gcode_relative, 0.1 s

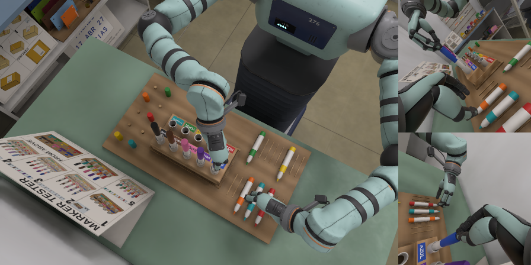R 574 10 221, 0 1 -100, 75 66 1, 0, tips 12 36 104, 17 42 105, 4 42 104. L 595 158 113, 1 -17 -98, -5 98 -17, 27, tips 12 -19 105, 17 -59 105, 3 -59 105. Base. Camera 748 77 922, -28 -20 -94, -54 84 -2

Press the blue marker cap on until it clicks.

T1 G91 G1 X-0.1 Y-0.3 Z1.5
T2 G91 G1 X0.0 Y0.0 Z0.0 A0.0 B0.0 C0.0 S26.5
